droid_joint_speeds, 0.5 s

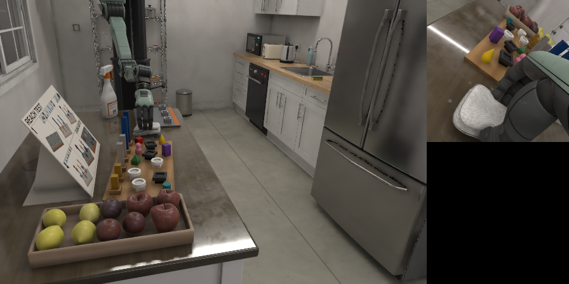R joints -37 38 65 -13 -61 18, 706 443 962, 10 4 -99, 93 35 11, 50, tips 19 17 149, 27 86 151, 5 86 151, -16 91 146. Torso joints 723. Base. Camera 2005 957 1462, -91 -14 -39, -17 98 4

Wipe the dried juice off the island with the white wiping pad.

[-0.01, -0.02, 0.15, -0.06, -0.15, 0.07, 0.69, 0.000, 0.000, 0.000, 0.000, 0.000, 0.000, 0.000, 0.000, 0.000, 0.000, 0.000, 0.000, 0.000, 0.000, 0.000, 0.000]
